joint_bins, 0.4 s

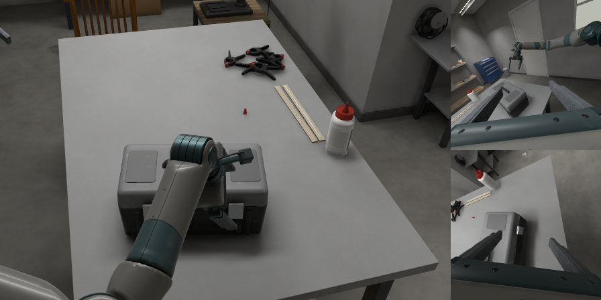R joints 41 75 -25 96 -110 77 75, 633 -624 286, 52 -5 -85, -76 -47 -44, 128. L joints 58 25 -21 102 110 -84 142, 576 37 483, -12 -95 -30, -98 16 -12, 128. Torso joints 835. Camera -80 -980 1110, 67 35 -65, 49 -87 4

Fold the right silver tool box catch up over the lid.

done
